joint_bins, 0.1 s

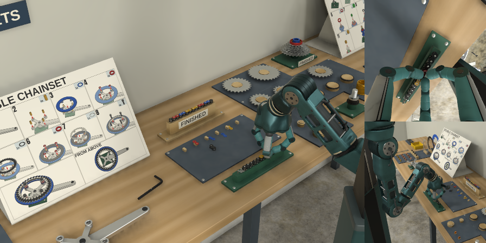R joints -61 -7 139 -11 -93 -167, 233 236 34, 0 0 -100, -73 -69 0, 8, tips 0 -13 136, 10 6 136, -10 6 136. Torso joints 691. Base. Camera -808 364 843, 82 9 -56, 9 -100 -3

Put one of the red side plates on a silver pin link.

128 127 128 129 129 128 11 128 128 128 128 128 128 128 128 128 128 128 128 128
